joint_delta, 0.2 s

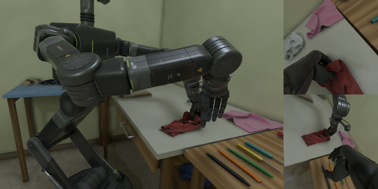R joints 74 31 -56 64 96 -84 -58, 573 -160 938, 0 0 -100, 8 100 0, 37, tips 15 21 124, 21 73 125, 4 73 125, -12 73 122, -28 75 109. L joints 85 21 -98 80 66 -85 113, 536 93 824, -20 -23 -95, -62 -72 31, 8, tips 16 -36 123, 21 -59 125, 4 -60 124, -13 -56 122, -27 -58 109. Torso joints 280. Base. Camera 553 -667 1139, -34 90 -26, 93 36 4

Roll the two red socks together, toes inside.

R500500500500500500500501t500500500i500500500m500499500r500499500l500500500 L498499499501498501503492t500499500i500503499m500501500r501502500l500501500 B500500500
